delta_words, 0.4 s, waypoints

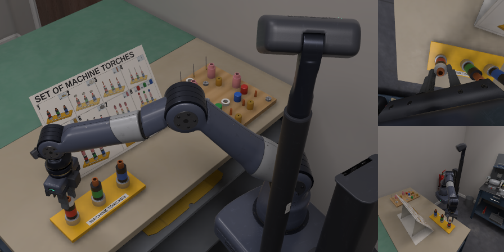R -333 1036 833, -1 100 0, 26 0 97, 31. Base. Camera 1147, 0 67 74, 100 0 0

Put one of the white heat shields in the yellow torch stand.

R down 2 open 11 B500500500
